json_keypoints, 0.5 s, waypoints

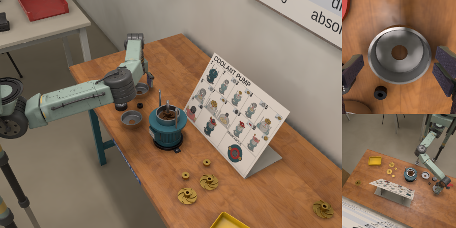R 736 285 785, 0 0 -100, 99 12 0, 103. Base. Camera 390 -959 1809, 28 68 -68, 93 -38 0
{"arm": {"points": [736.8, 285.0, 905.0, 675.4, 277.8, 785.2, 797.4, 293.1, 784.8]}, "base": [0.0, 0.0, 0.000]}

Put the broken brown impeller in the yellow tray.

{"arm": {"points": [739.5, 236.3, 996.7, 698.0, 230.8, 876.8, 780.3, 241.2, 876.5]}, "base": [0.0, 0.1, 0.000]}
